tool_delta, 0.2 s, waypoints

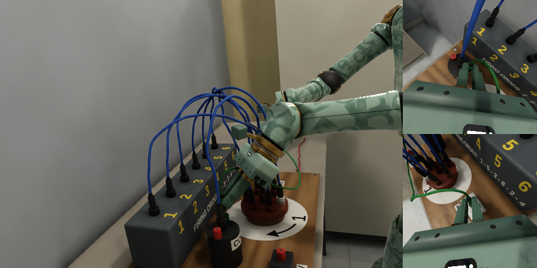R 142 370 874, -50 71 -50, -71 0 70, 10. L 10 327 586, -70 71 -12, -18 0 98, 10. Base. Camera 1266, -4 29 96, 99 14 0

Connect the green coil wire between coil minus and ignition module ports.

R493500506500500500490 L492500507500500500490 B500500500
